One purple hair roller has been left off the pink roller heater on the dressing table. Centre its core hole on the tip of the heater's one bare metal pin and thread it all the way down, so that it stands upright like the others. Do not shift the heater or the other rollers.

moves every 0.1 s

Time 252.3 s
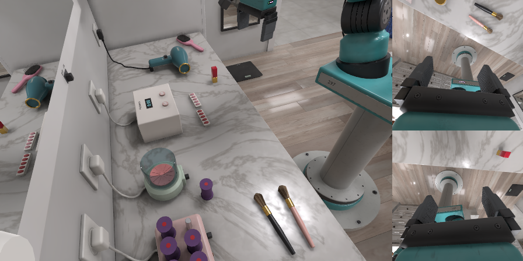C547 R538576423500600500449500586094 L580564294500600500448500585094

R500500500500500500497
R497503493498498501500
R492508483496495502492
R487513473493491504500
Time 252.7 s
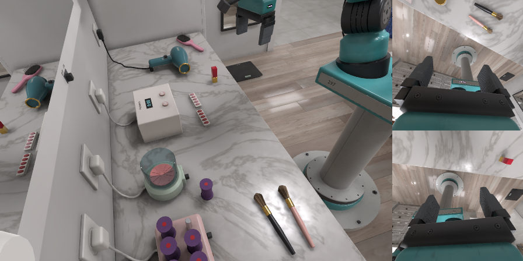C547 R535578418498600496444502583085 L580564294500600500448500585094

R483516465491488506495
R480518460490487506500
R480519458489487506495
R480519458489487507500
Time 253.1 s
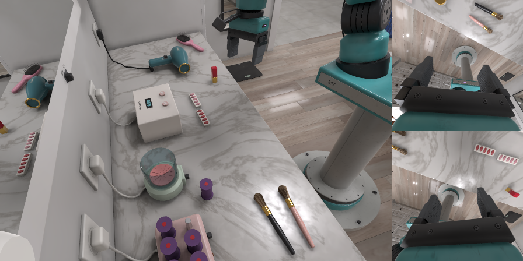C547 R528585403492598482430508571075 L580564294500600500448500585094

R480519458489486507495
R480518458489486507500
R481519459489487507495
R482518462489487507500
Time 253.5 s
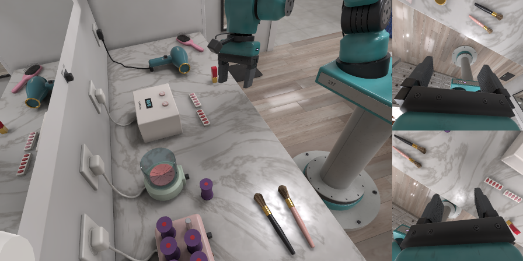C547 R518594383488592462415510552065 L580564294500600500448500585094

R483519463489486507497
R484519464489487506500
R484520464490488505500
R483523462491489505500
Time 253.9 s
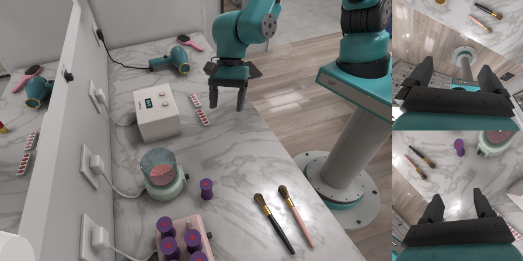C547 R511603367489584446406508533062 L580564294500600500448500585094

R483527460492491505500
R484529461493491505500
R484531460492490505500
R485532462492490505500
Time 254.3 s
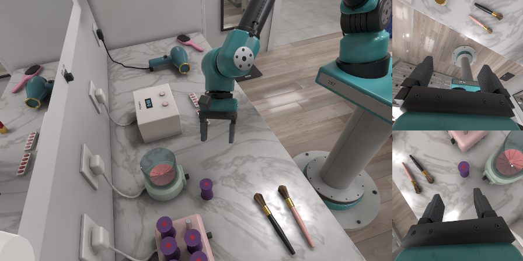C547 R504616349491576436402504518062 L580564294500600500448500585094

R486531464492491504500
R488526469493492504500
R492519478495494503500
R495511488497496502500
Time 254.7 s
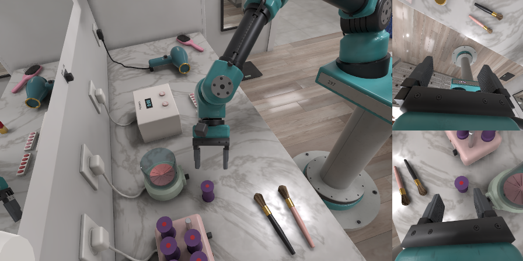C547 R500626338495570429400500508062 L580564294500600500448500585094

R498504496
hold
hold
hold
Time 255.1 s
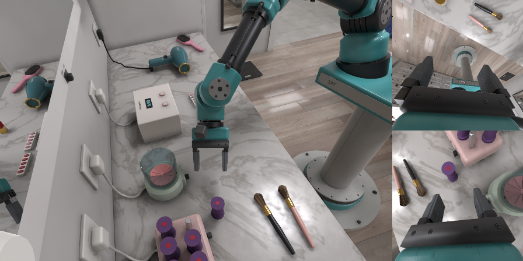C547 R499627337495570428400500506062 L580564294500600500448500585094

R500500500
hold
hold
R501501491
R503502479
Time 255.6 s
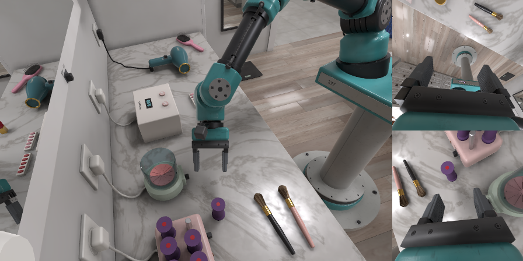C547 R499627335495570428400500506062 L580564294500600500448500585094

R506504468
R507505461500500500495
R506506462
R505507469500501500486
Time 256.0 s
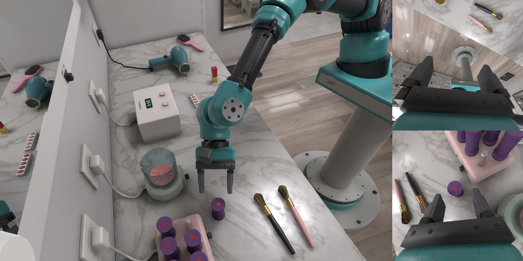C547 R502629320496570429400500506057 L580564294500600500448500585094

R502510479
R501513484499500500500
R500510491
R500504497
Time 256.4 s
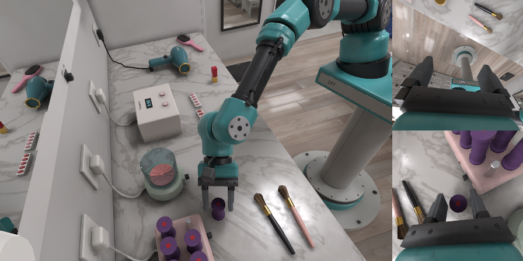C547 R502633313495569428400500507048 L580564294500600500448500585094

hold
R500500501500500500474
hold
R500500500
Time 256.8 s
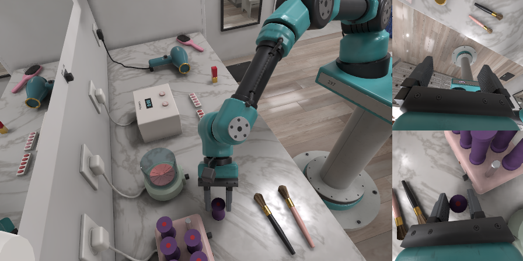C547 R502633313495569428400500507034 L580564294500600500448500585094

hold
hold
hold
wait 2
R498487499500503500500
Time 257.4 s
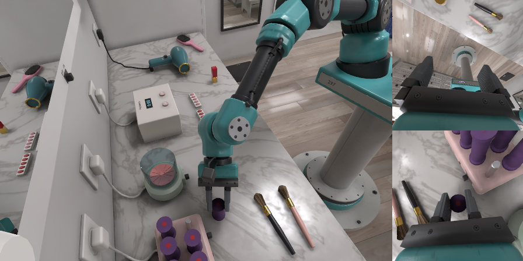C547 R502633313495569428400500507030 L580564294500600500448500585094

R496473498500506500500
R495460498500508500500
R494455497500509500500
R488450493500512501500
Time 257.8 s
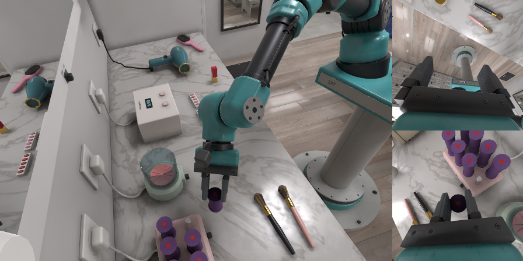C547 R499615311486569429402500520030 L580564294500600500448500585094

R481456489501514500500
R474473483500514500500
R467489479500513501500
R470500480500511501500
